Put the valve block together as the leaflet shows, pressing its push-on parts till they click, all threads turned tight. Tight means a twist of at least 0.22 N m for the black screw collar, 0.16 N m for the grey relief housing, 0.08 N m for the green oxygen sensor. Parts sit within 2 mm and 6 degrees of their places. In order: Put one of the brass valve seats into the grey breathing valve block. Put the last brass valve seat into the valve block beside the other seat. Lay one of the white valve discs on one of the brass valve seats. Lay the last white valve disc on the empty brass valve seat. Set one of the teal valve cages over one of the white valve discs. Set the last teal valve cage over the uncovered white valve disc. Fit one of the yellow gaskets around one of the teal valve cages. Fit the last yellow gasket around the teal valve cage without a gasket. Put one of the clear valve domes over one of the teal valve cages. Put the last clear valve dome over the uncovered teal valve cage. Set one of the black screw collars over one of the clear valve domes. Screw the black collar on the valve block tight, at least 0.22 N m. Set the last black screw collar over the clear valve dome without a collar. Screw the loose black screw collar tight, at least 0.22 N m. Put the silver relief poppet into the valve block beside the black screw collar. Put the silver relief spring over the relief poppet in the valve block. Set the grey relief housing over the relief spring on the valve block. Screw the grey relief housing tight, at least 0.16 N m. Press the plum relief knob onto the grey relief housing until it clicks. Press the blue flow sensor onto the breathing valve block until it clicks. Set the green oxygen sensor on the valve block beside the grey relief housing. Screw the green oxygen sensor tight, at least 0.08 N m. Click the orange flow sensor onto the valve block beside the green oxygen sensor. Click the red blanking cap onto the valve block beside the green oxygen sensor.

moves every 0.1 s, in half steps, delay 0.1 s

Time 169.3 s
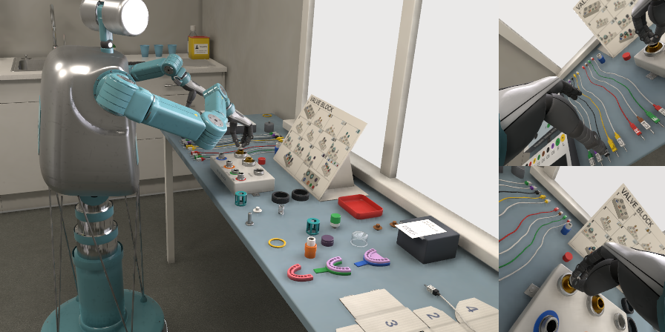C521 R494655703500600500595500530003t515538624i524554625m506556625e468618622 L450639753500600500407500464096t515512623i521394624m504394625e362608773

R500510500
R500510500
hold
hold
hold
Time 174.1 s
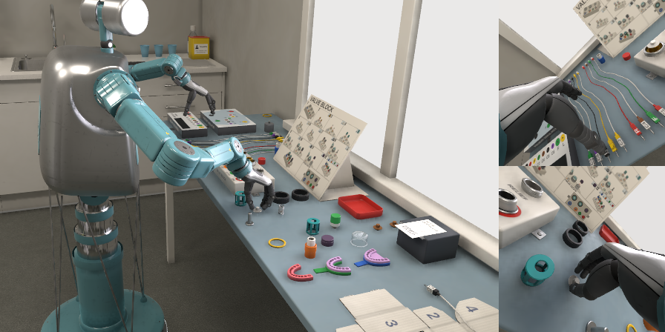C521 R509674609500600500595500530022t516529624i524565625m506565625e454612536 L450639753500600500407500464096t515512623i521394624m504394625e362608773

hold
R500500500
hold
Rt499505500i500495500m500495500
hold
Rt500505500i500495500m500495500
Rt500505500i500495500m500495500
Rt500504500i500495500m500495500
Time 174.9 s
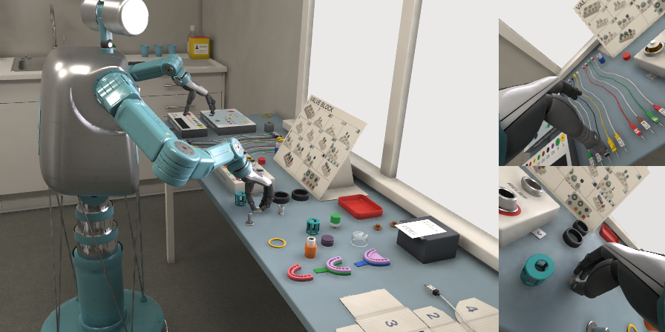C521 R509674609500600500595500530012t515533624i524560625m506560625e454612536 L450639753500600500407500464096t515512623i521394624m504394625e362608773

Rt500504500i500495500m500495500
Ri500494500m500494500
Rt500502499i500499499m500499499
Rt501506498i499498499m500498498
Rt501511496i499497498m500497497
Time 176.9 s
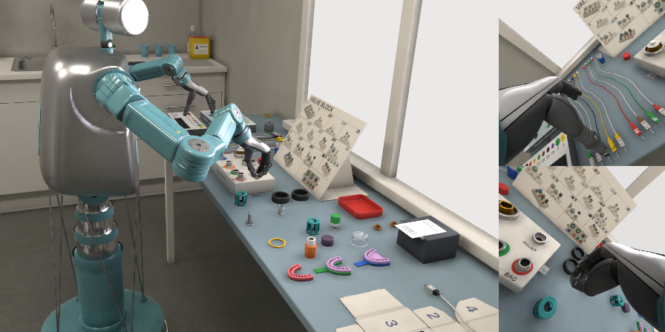C521 R507652631500600500595500530004t515537624i524555625m507556625e468615555 L450639753500600500407500464096t515512623i521394624m504394625e362608773

R490494609
R490492609
R490492609
R490492609
R489494607e509496603
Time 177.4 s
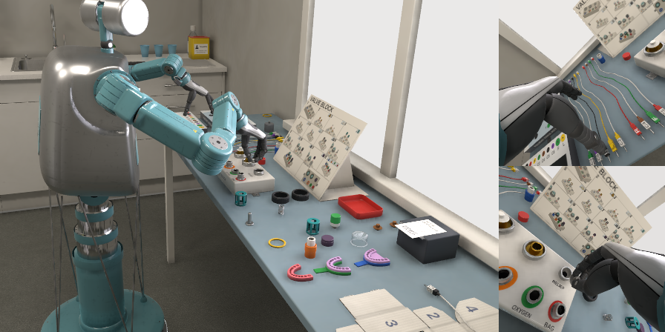C521 R504650659500600500595500530004t515537624i524555625m507556625e475620584 L450638753500600500407500464096t515512623i521394624m504394625e362608773

R490496600e504490594
R491502586
R494512558
R498520533
R499516514
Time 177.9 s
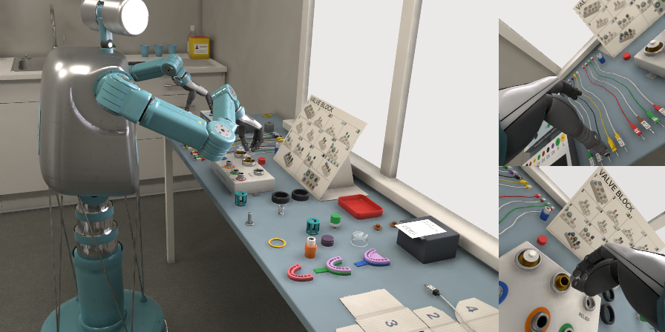C521 R502651681500600499595500530004t515537624i524555625m507556625e474619602 L450639753500600500407500464096t515512623i521394624m504394625e362608773

hold
hold
hold
hold
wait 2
R498502497
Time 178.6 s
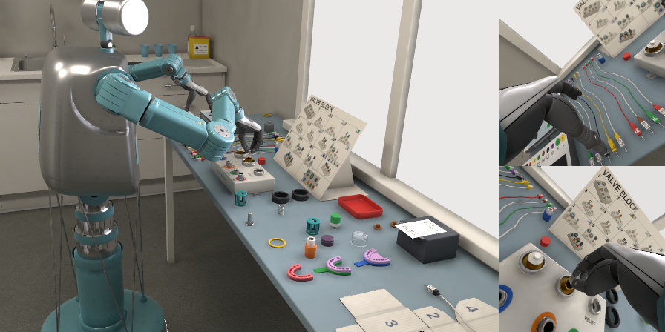C521 R502652682500600500595500530004t515537624i524555625m507556625e474619602 L450639753500600500407500464096t515512623i521394624m504394625e362608773

R496506497
R496510497
R497512499
R500512500
R502510499
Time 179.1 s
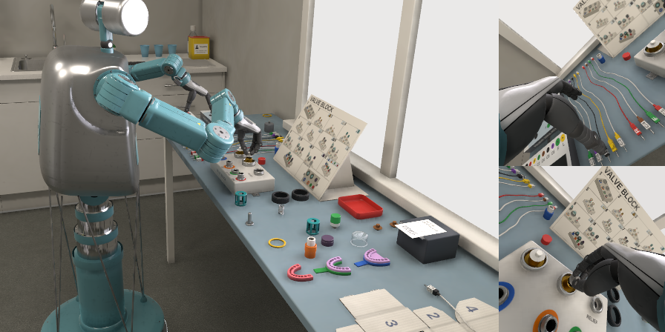C521 R502655681500600500595500530004t515537624i524555625m507556625e474621601 L450639753500600500407500464096t515512623i521394624m504394625e362608773

R500510500
R500510500
hold
hold
hold
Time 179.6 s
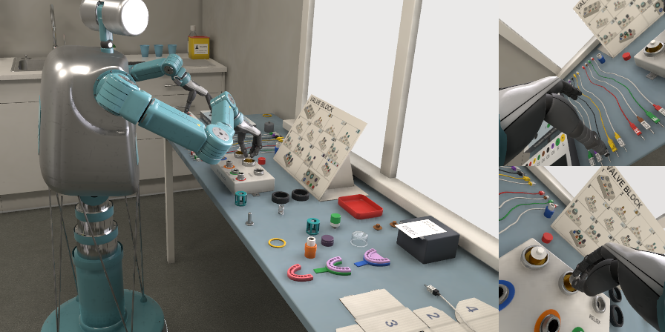C521 R502656681500600500595500530004t515537624i524555625m507556625e473621601 L450639753500600500407500464096t515512623i521394624m504394625e362608773

R500498500t500504499i499498499m500498499
Rt501500500i500499500m500499500
R500496500t500499500i500501500m500501500
R500494500t500499500i500502500m500502500
R500486500t500498500i500502500m500503500
R499474498t500497500i500503500m500503500
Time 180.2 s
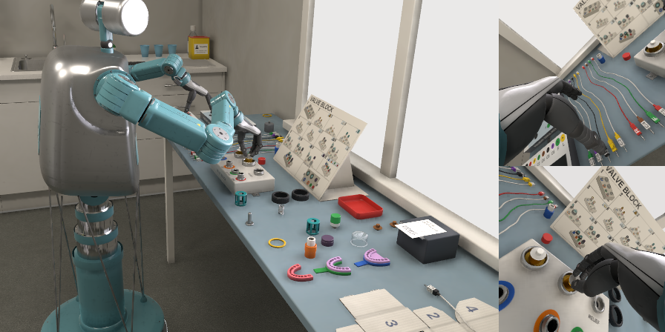C521 R502655681500600500595500530008t516535624i524558625m507558625e474621601 L450639753500600500407500464096t515512623i521394624m504394625e362608773

R500460491t500491500i500510500m500509500
R499452478500498500500t500486500i500514500m500514500
R495464446500496500500t500483500i500517500m500517500
R492486413500494500500i500512500m500513500e508498413
R489508394501494502500e499504388
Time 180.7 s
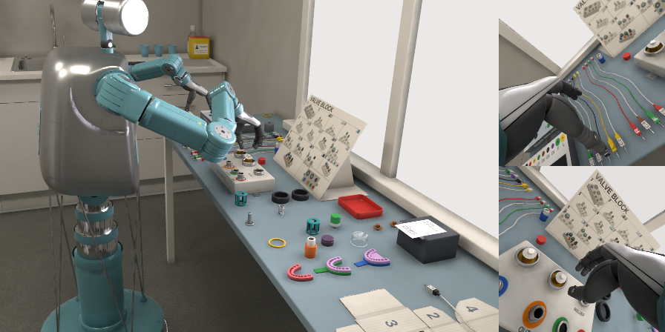C521 R500646671501600500594499533043t516518624i524576626m507576625e476619591 L450639753500600500407500464096t515512623i521394624m504394625e362608773

R488518390501494502500
R488524390498494501500
R488524392498494501500
R488524392498494501500
R490524393500492500500
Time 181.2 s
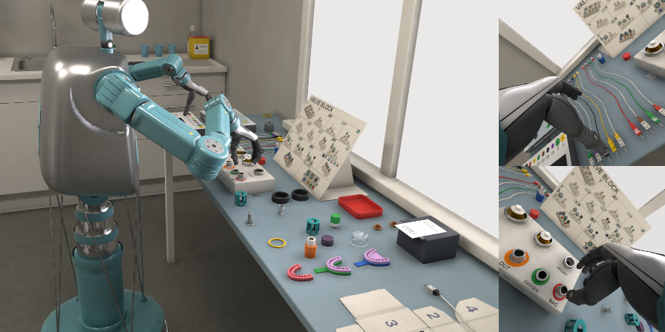C521 R497652642500600500592499538048t515515624i524578625m507579625e469619561 L450639753500600500407500464096t515512623i521394624m504394625e362608773

R490526400500494500500
R491526414498494501500
R495528441
R498528467
R499520487500498500500
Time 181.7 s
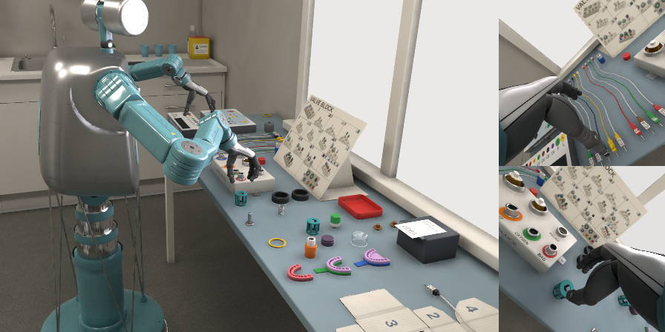C521 R495659623500600500591500542048t515515624i524578625m507579625e458613540 L450639753500600500407500464096t515512623i521394624m504394625e362608773

hold
hold
hold
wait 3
R498516501
R498532501501500502500e497504499
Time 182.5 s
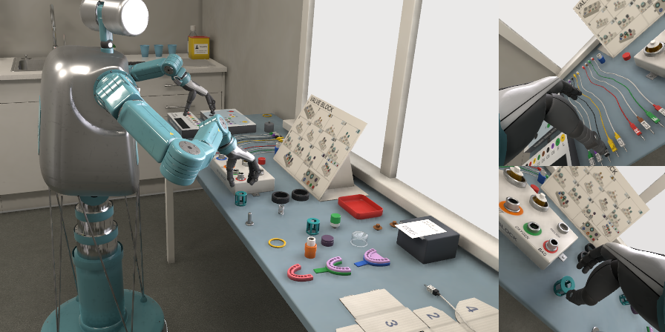C521 R495660623500600500590500543048t515515624i524578625m507579625e458613540 L450639753500600500407500464096t515512623i521394624m504394625e362608773

R498538501
R502532499
R500526500
R500520500
hold
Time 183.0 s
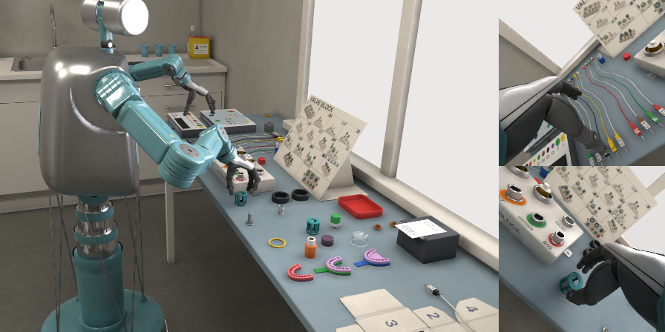C521 R495668623500600500590500543048t516515624i524578625m507579625e457615540 L450639753500600500407500464096t515512623i521394624m504394625e362608773

hold
hold
Rt500506500i499495500m500495500
hold
Ri500495500m500495500
Rt500504500i500495500m500495500
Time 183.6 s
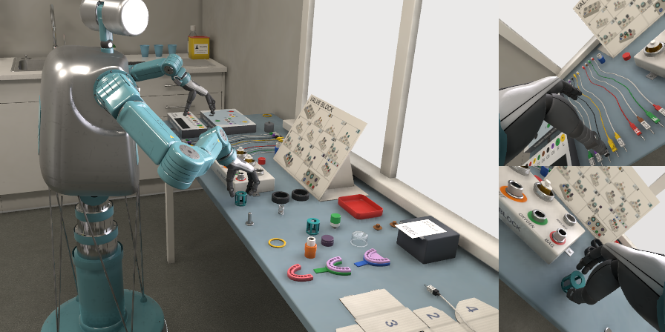C521 R495669623500600500590500543039t516520624i524574625m507574625e457615540 L450639753500600500407500464096t515512623i521394624m504394625e362608773

Rt499504500i500495500m500495500
Ri500495500m500495500
Rt500499500i500494500m499500500
Rt500502499i500499499m500499499
Rt501503499
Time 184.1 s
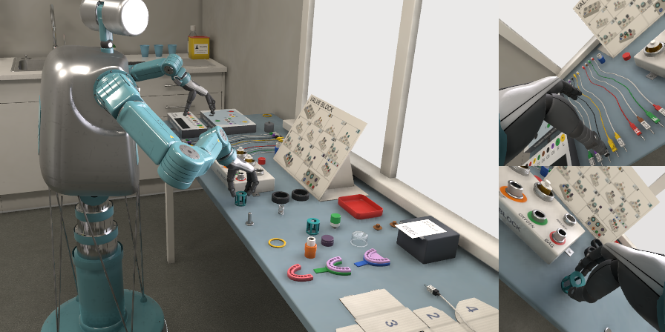C521 R495669623500600500590500543034t515521625i524568626m506571626e457615540 L450639753500600500407500464096t515512623i521394624m504394625e362608773

Rt501505499i500500499m500498499
Ri500499500m500498500
hold
hold
R500488500
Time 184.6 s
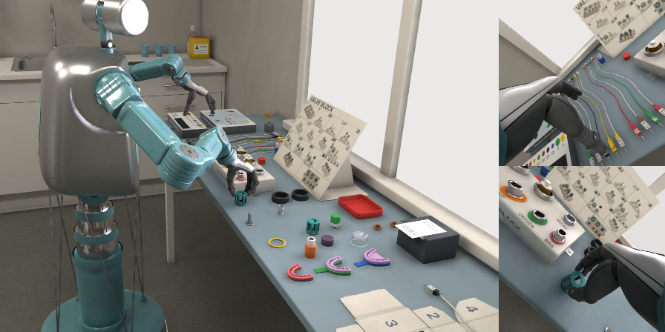C521 R495669623500600500590500543033t516522624i524569625m507570625e457615540 L450639753500600500407500464096t515512623i521394624m504394625e362608773

R500472500
R500452500
R500436504
R501422527
R500420553
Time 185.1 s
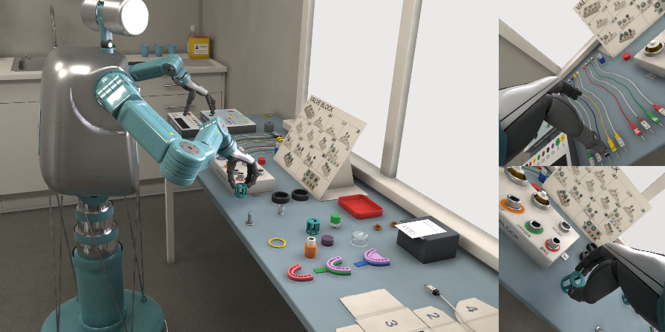C521 R495658624500600500590500543033t516522624i524569625m507570625e460612542 L450638753500600500407500464096t515512623i521394624m504394625e362608773

R499438583
R498462602e558524612
R497480614e552522622
R498486616e543516625
R497488617e531510625
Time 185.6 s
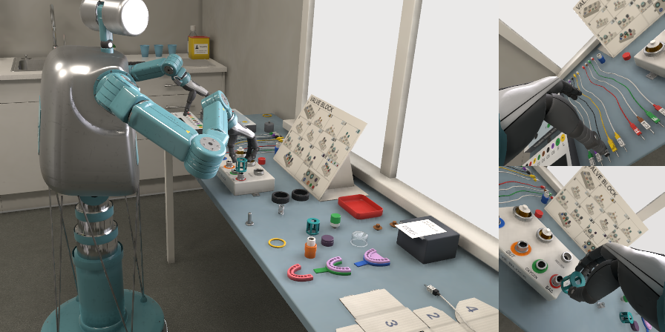C521 R495646648499600500590501543033t516522624i524569625m507570625e473617569 L450639753500600500407500464096t515512623i521394624m504394625e362608773

R497490617e520502622
R498490616
R498490616
R498488616
R497488614
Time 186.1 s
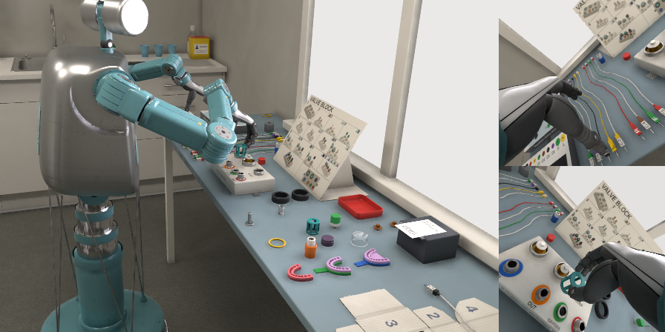C521 R494643678499600500590501543033t516522624i524569625m507570625e476616600 L450639753500600500407500464096t515512623i521394624m504394625e362608773

R499492608
R499498597
R500510569e485484559
R499518539
R502516515
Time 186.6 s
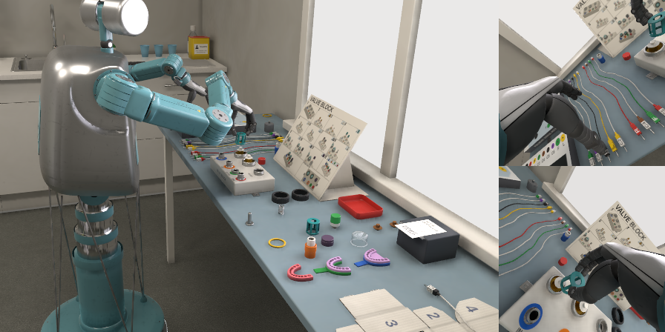C521 R494643702499600500590501543033t516522624i524569625m507570625e472612620 L450639754500600500407500464096t515512623i521394624m504394625e362608773

hold
hold
hold
hold
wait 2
R500504500
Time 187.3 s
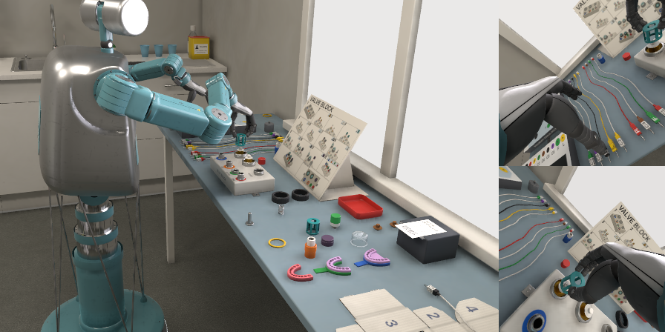C521 R494644703500600500590500543033t516522624i524569625m507570625e472612620 L450639753500600500407500464096t515512623i521394624m504394625e362608773

R503508501497500499500
R503510501
R501510502
R500516500
R500522500
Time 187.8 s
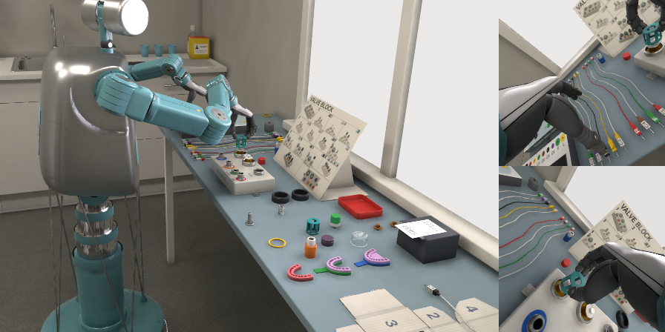C521 R494647703500600499590500543033t516522624i524569625m507570625e471613620 L450639753500600500407500464096t515512623i521394624m504394625e362608773

R500526500
R500524500
R500524500
R500524500
R500518500
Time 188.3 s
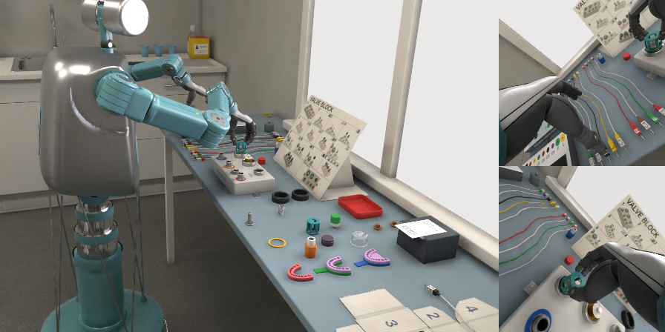C521 R494653703500600499590500543033t516522624i524569625m507570625e470616620 L450639753500600500407500464096t515512623i521394624m504394625e362608773

R500512500
hold
hold
hold
Rt500502500m500499500
R500500500t500501500i500499500m500499500
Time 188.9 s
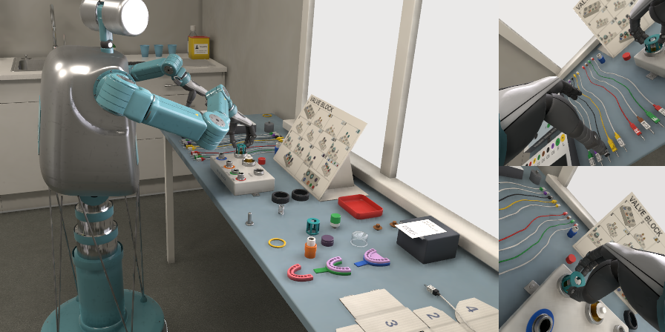C521 R494655703500600499590500543033t516522624i524569625m507570625e470617620 L450639753500600500407500464096t515512623i521394624m504394625e362608773

R500498500t500499500i500501500m500501500
R502496499t500498500i500502500m500502500
R502486499t500497500i500503500m500503500
R503474496t500497500i500504500m500503500
R509468479t500495500i500508500m500506500
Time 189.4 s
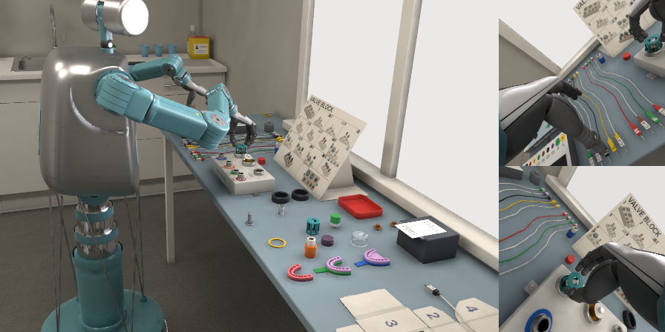C521 R495652702500600499590500543039t515519624i524572625m507573626e470616619 L450639753500600500407500464096t515512623i521394624m504394625e362608773

R520470454t500497500
R532482427e527498430
R540496409t500499500e527504409
R543504398e520508401
R544508395e512508399
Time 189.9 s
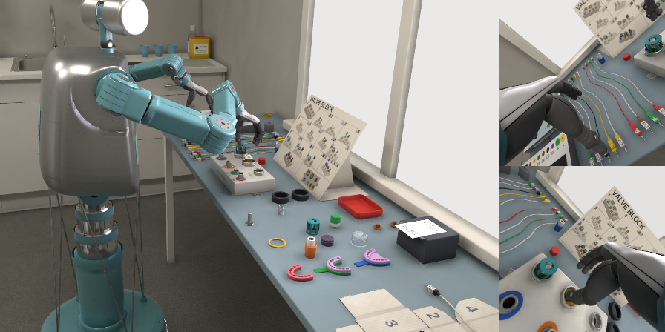C521 R503648683500600500590500543048t515516624i524578625m507578626e476616601 L450639753500600500407500464096t515512623i521394624m504394625e362608773

R545508397e507502398
R547508396
R547508396
R545508397
R544508395
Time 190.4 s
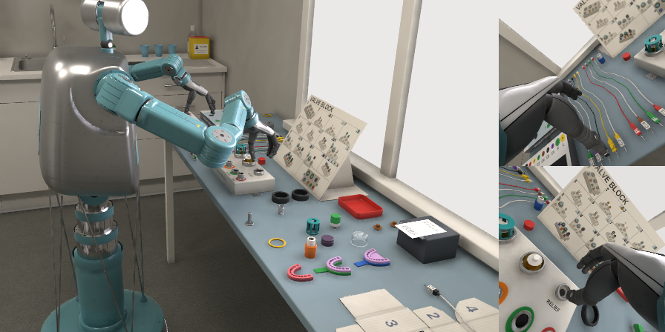C521 R515650656500600500590500543048t515516624i524578625m507578626e476616575 L450639753500600500407500464096t515512623i521394624m504394625e362608773

R544508395
R545506397e478478416
R545508397e477474421
R547508396
R546508394
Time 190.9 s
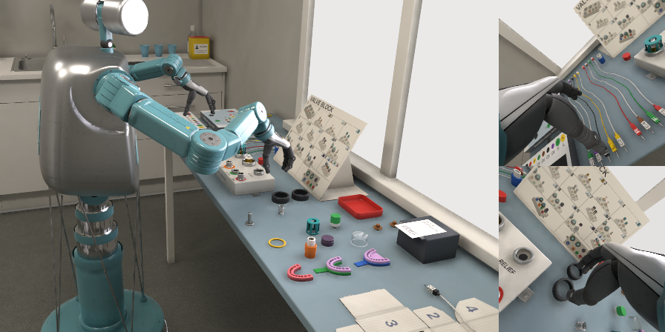C521 R526652629500600499590500543048t515516624i524578625m507578626e470611554 L450639753500600500407500464096t515512623i521394624m504394625e362608773

R547508396
R545508397
R545508397
R544508395
R544508395
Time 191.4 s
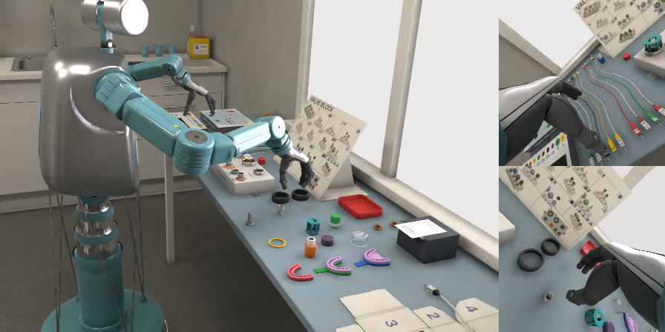C521 R538654601500600499590501543048t515516624i524578625m507578626e463606542 L450639753500600500407500464096t515512623i521394624m504394625e362608773

R545508397
R543510405
R537514415
R524520441
R514524467
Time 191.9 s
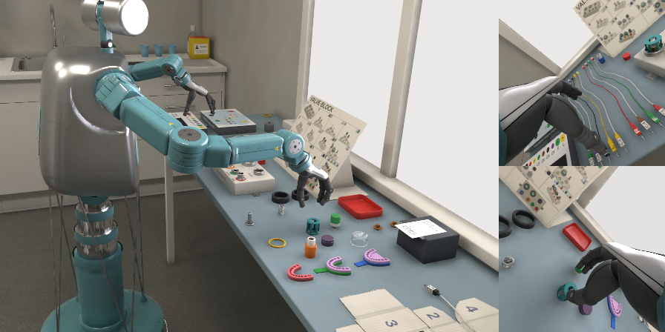C521 R548658579500600500590500543048t515516624i524578625m507578626e461604539 L450639753500600500407500464096t515512623i521394624m504394625e362608773

R507518487
hold
hold
hold
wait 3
R498516501502500499500
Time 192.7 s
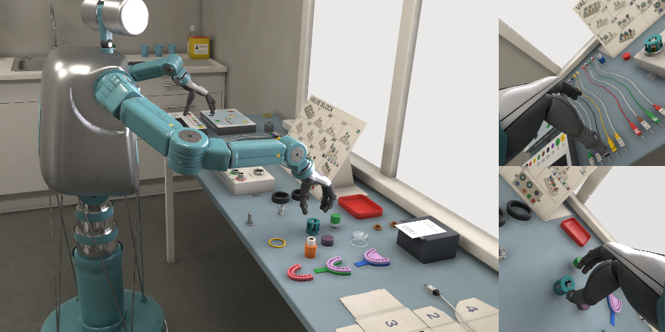C521 R549660577500600499590500543048t515516624i524578625m507578626e461605539 L450639753500600500407500464096t515512623i521394624m504394625e362608773

R498530501e501504502
R499536503
R501530502
R498528501
R499520498
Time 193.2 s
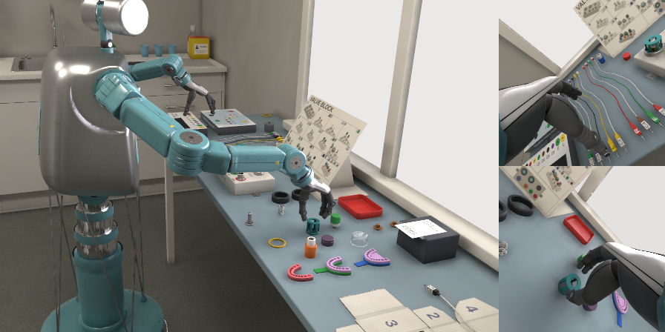C521 R548667577500600500590500543048t515516624i524578625m507578626e461607540 L450639753500600500407500464096t515512623i521394624m504394625e362608773

R500510500
hold
hold
hold
Rt500505500i500495500m500494500
hold
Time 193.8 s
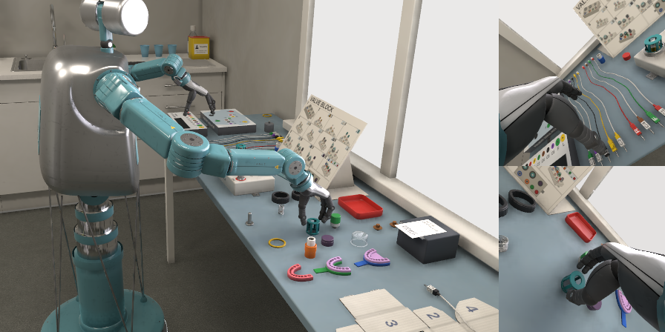C521 R548669577500600500590500543047t515516624i524578625m507577626e461608541 L450639753500600500407500464096t515512623i521394624m504394625e362608773

Rt500505500i500495500
Rt500504500i500495500m500494500
Rt500504500i500495500m500494500
Ri500495500m500494500
Rt500499500i500495500m500500499
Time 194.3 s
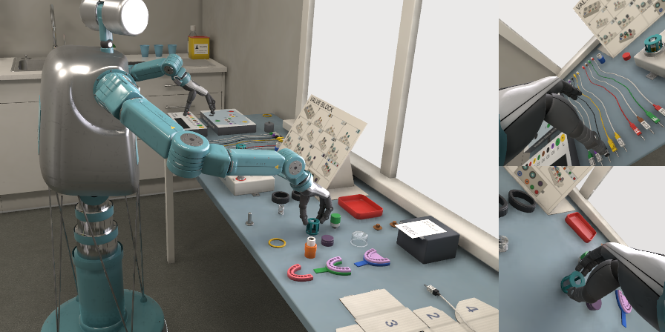C521 R548669577500600500590500543034t516521624i524569625m507569626e461608541 L450639753500600500407500464096t515512623i521394624m504394625e362608773

Ri500495500
Rt500502500i500499500m500498499
Rt500505500m500496500
hold
hold
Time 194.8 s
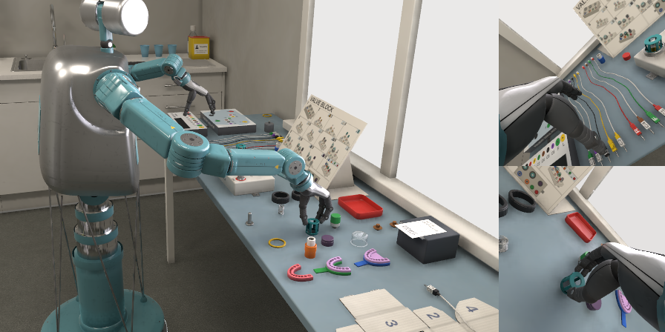C521 R548669577500600500590500543033t515520625i524568626m507569626e461608541 L450639753500600500407500464096t515512623i521394624m504394625e362608773

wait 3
R500502500
hold
hold
R500488500
R500472500
R500448500
R497430504
R491414517
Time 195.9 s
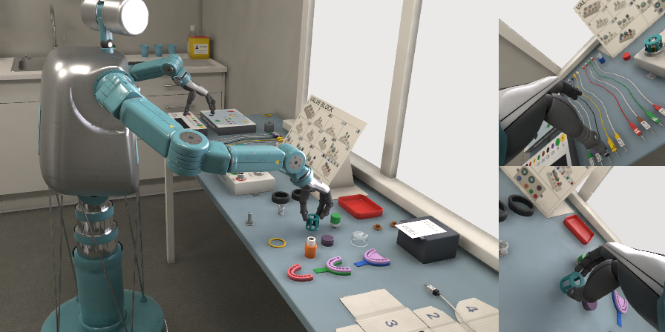C521 R548661577500600500590500543033t515520625i524568626m507569626e461604539 L450639753500600500407500464096t515512623i521394624m504394625e362608773

R484408537501500502500
R472428564
R462456588
R455480603
R452490607
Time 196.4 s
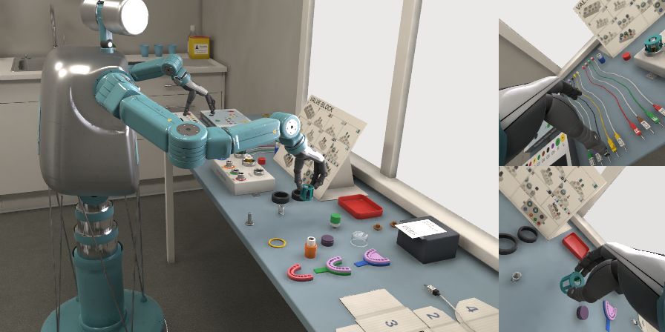C521 R541644592500600500590500543033t515520625i524568626m507569626e462601539 L450639753500600500407500464096t515512623i521394624m504394625e362608773

R452496607e523510528
R452496607
R452496607
R451496605
R453496604
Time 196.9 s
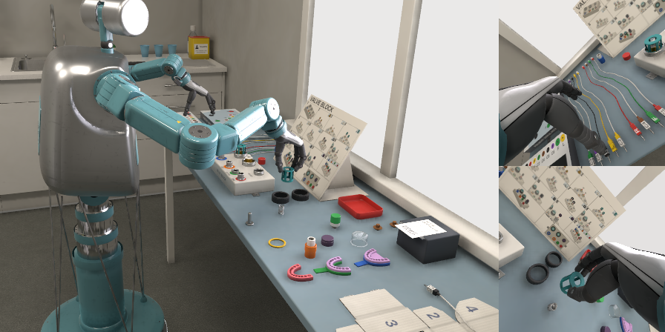C521 R529643620500600500590500543033t515521625i524568626m507569626e469606550 L450639753500600500407500464096t515512623i521394624m504394625e362608773

R454496606
R452498607
R452496607
R451496605e524510588
R451496605e521506591
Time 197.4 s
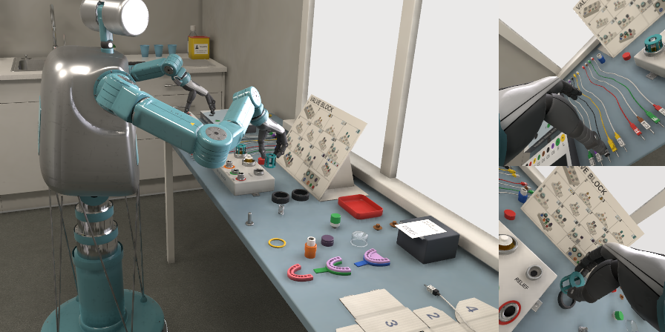C521 R517642648500600500590500543033t515521625i524568626m507569626e477611571 L450638753500600500407500464096t515512623i521394624m504394625e362608773

R454496606e515504597
R453498604e509504598
R456498598
R459504587
R472512561
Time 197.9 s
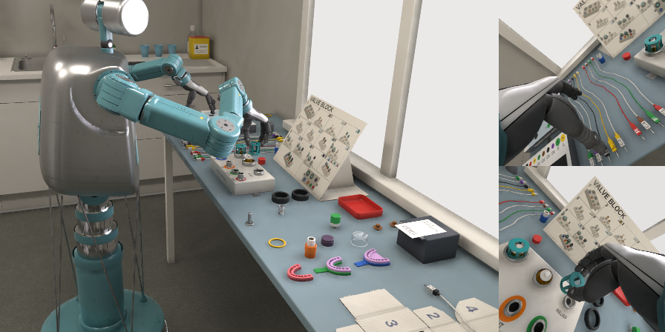C521 R505641675500600500590500543033t515521625i524568626m507569626e479612595 L450639753500600500407500464096t515512623i521394624m504394625e362608773

R483520535
R494516515
hold
hold
hold
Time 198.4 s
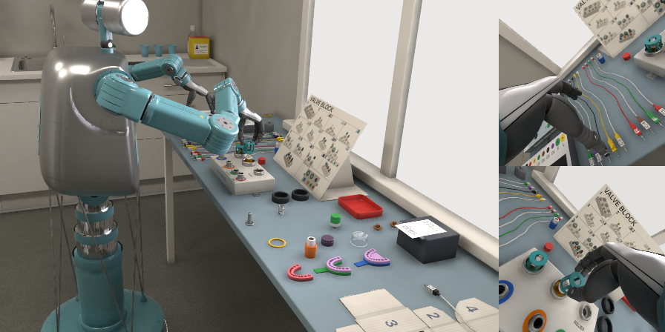C521 R502644682500600500590500543033t515521625i524568626m507569626e478613599 L450639753500600500407500464096t515512623i521394624m504394625e362608773

hold
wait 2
R502504499
R503506498499500498500
R503510498
R502512499
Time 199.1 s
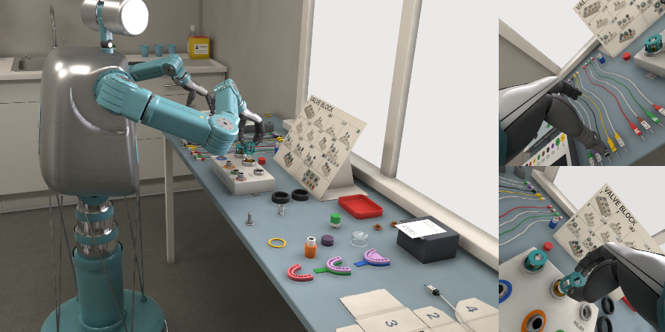C521 R502645681500600500590500543033t515521625i524568626m507569626e477613599 L450639753500600500407500464096t515512623i521394624m504394625e362608773

R500518500
R500522500
R500524500
R500522500
R500522500
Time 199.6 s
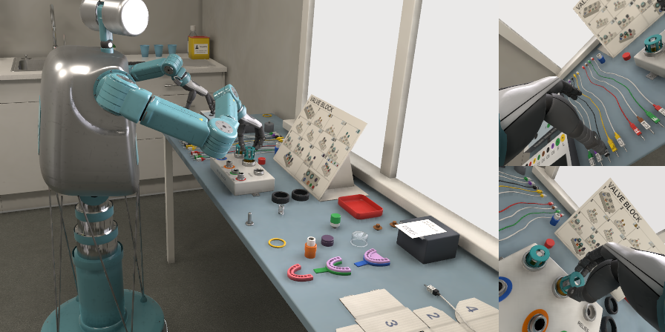C521 R503651681500600500590500543033t515521625i524568626m507569626e476616598 L450639753500600500407500464096t515512623i521394624m504394625e362608773

R500522500
R500518500
R500512500
R500506500
hold
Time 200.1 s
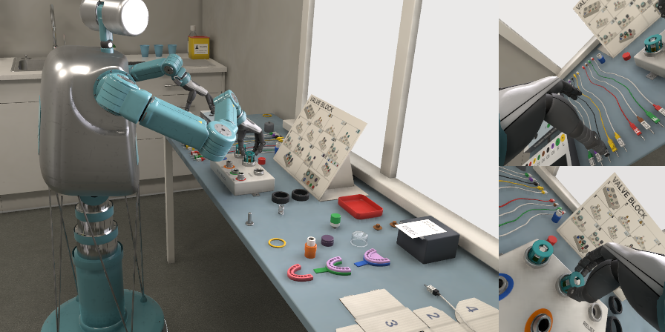C521 R503655681500600500590500543033t515521625i524568626m507569626e476618598 L450639753500600500407500464096t515512623i521394624m504394625e362608773

hold
R500500500t500502500m500498500
Rt499500500m500499500
R500498500t500499500i500501500m500501500
R500496500t500498500i500502500m500502500
R500486500t500498500i500503500m500503500
R501476497t500497500i500504500m500503500
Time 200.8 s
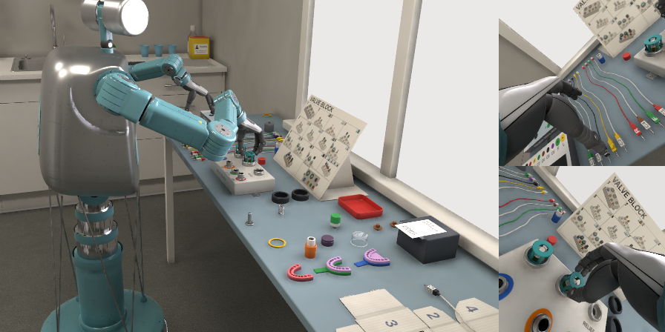C521 R503653681500600500590500543037t515518625i524570626m507571626e476617598 L450639753500600500407500464096t515512623i521394624m504394625e362608773

R502468483t500493500i500510500m500509500e510482485
R505468460t500493499i500511500m500510499e513482465
R507476432t500496499e509488438
R511488409
R513496396i499501500m499501500
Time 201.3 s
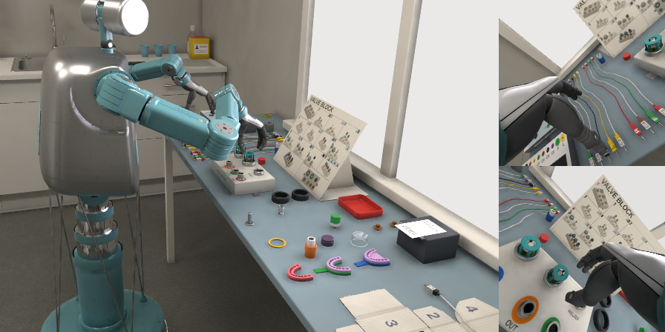C521 R504647668501600500590499543055t515512624i524581626m507581625e478614586 L450638753500600500407500464096t515512623i521394624m504394625e362608773

R511500393
R513500392
R513500392
R513502392e468476399
R514502394e464466399
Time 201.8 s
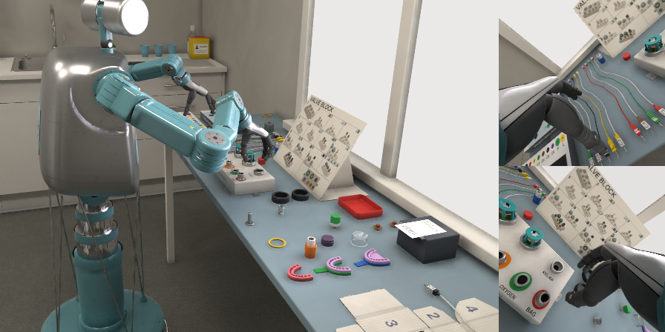C521 R507647640501600500590499543055t515512624i523582626m506581626e471612558 L450639753500600500407500464096t515512623i521394624m504394625e362608773

R514500394
R513500392
R513502392
R513502392
R513500392
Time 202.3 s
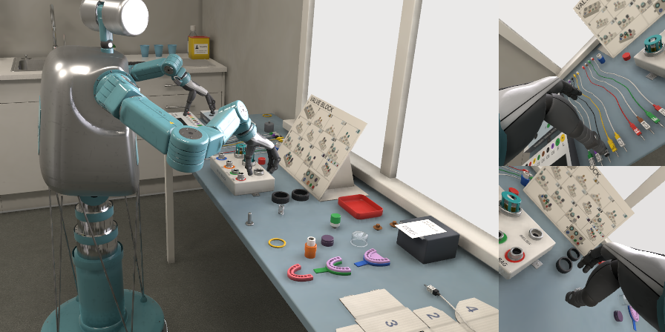C521 R510647612501600500590499543055t515512624i523582626m506581626e458601535 L450638753500600500407500464096t515512623i521394624m504394625e362608773

R513500392
R513500392
R514502394
R513506401
R509510414
